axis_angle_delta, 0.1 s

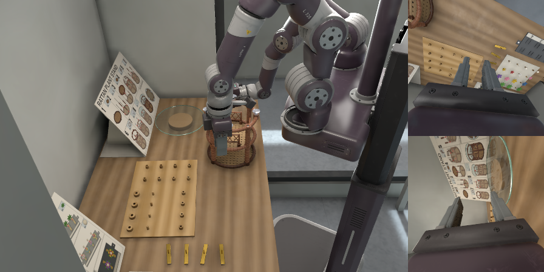R 547 -94 115, 79 59 -13, -10 -8 -99, 60. L 244 344 310, 0 0 -100, -64 77 0, 29. Base. Camera -170 1028 1010, 44 -64 -63, -85 -53 -5

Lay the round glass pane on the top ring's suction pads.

right position: 0.3 -0.1 -1.4
left position: 0.0 0.0 0.0
base: 0.0 0.0 0.0
